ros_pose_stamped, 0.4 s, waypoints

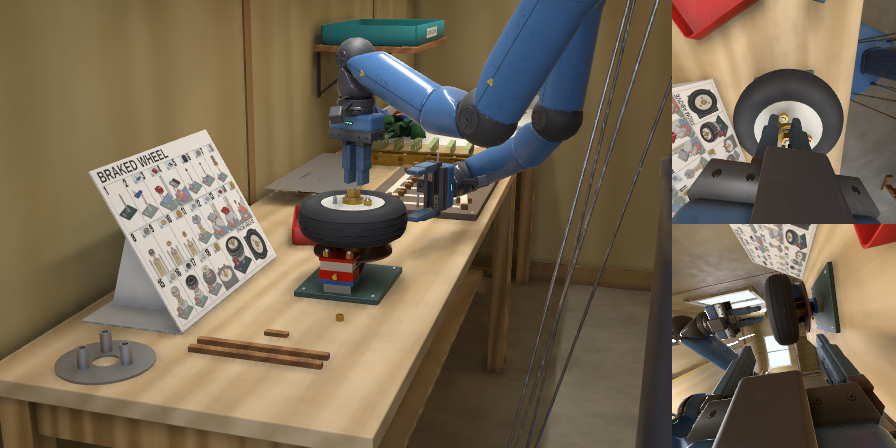R 385 -247 128, 43 90 0, 0 0 -100, 88. L 477 -87 198, 0 0 -100, -92 40 0, 19. Camera 179 1456 556, 21 -94 -28, -98 -21 -1
right_pose: {position: {x: 0.3849, y: -0.2474, z: 0.1278}, orientation: {x: -0.691, y: 0.157, z: -0.156, w: 0.688}}
right_gripper: {position: 0.0880}
left_pose: {position: {x: 0.4767, y: -0.0871, z: 0.1978}, orientation: {x: 0.548, y: -0.836, z: 0.000, w: 0.002}}
left_gripper: {position: 0.0190}

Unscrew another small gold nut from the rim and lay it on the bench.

left_pose: {position: {x: 0.4771, y: -0.0869, z: 0.1977}, orientation: {x: 0.145, y: -0.989, z: -0.001, w: 0.001}}
